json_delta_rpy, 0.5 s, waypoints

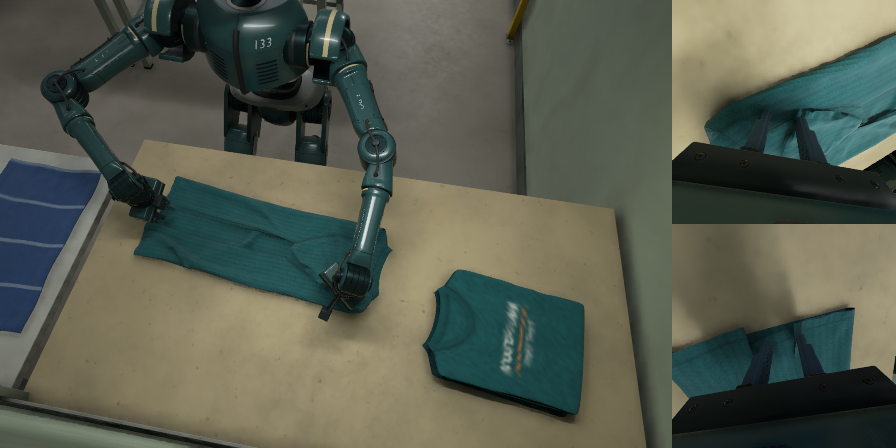R 435 -192 832, -28 -1 -96, -96 3 28, 35. L 571 330 835, -19 -26 -95, -54 -77 33, 35. Base. Camera 964 414 1934, -47 -9 -88, -21 98 1

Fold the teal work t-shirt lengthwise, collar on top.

{"right": {"position": {"x": 49.4, "y": -4.9, "z": 48.3}, "rotation": {"roll": 1.2, "pitch": -9.7, "yaw": 32.4}}, "left": {"position": {"x": 5.4, "y": 1.2, "z": 59.5}, "rotation": {"roll": 8.5, "pitch": -4.9, "yaw": 9.2}}, "base": {"forward": 0.0, "left": 0.2, "turn_left": 0.0}}
